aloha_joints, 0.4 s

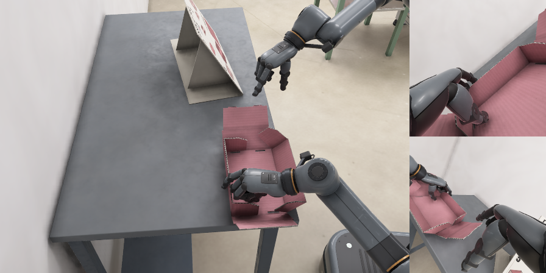R joints 32 92 -38 131 71 -32 29, 547 -197 146, 16 21 -96, 82 51 25, 65, tips 17 -9 123, 28 100 125, 6 44 75, -13 40 67. L joints 24 41 -49 111 -14 -60 72, 617 109 36, 47 -2 -88, -88 2 -47, 38, tips 15 -11 124, 27 -89 125, 6 -43 73, -13 -41 65. Torso joints 629. Base. Camera 628 675 845, 9 -68 -72, -99 -10 -3
[0.424, 0.721, -0.857, 1.930, -0.248, -1.048, 1.257, 0.40, 0.015, -0.011, 0.124, 0.027, -0.089, 0.125, 0.006, -0.043, 0.073, -0.013, -0.041, 0.065, 0.565, 1.598, -0.657, 2.284, 1.241, -0.565, 0.505, 0.67, 0.017, -0.009, 0.123, 0.028, 0.100, 0.125, 0.006, 0.044, 0.075, -0.013, 0.040, 0.067, 0.629, 0.000, 0.000, 0.000]

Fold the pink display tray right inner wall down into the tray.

[0.416, 0.709, -0.868, 1.895, -0.281, -1.023, 1.277, 0.47, 0.016, -0.003, 0.124, 0.027, -0.088, 0.125, 0.006, -0.043, 0.074, -0.013, -0.041, 0.065, 0.553, 1.603, -0.656, 2.278, 1.228, -0.553, 0.524, 0.67, 0.018, -0.008, 0.124, 0.028, 0.102, 0.125, 0.006, 0.044, 0.075, -0.013, 0.040, 0.067, 0.629, 0.000, 0.000, 0.001]
